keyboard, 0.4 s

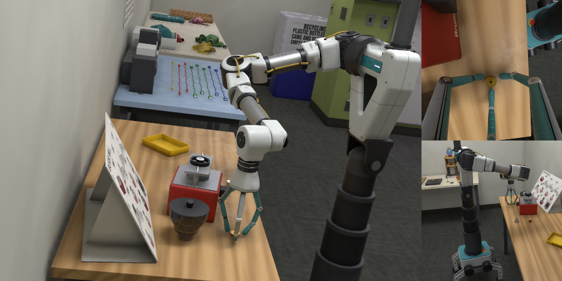R 183 755 1371, 0 100 0, 81 0 -59, 43, tips 0 -28 199, 24 13 199, -24 13 199. Base. Camera 772, 5 33 94, 99 -14 0

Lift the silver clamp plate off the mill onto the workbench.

> a10 r90 w11 e22 z32 thumb 0 -12 0 index 10 7 0 middle -10 6 0
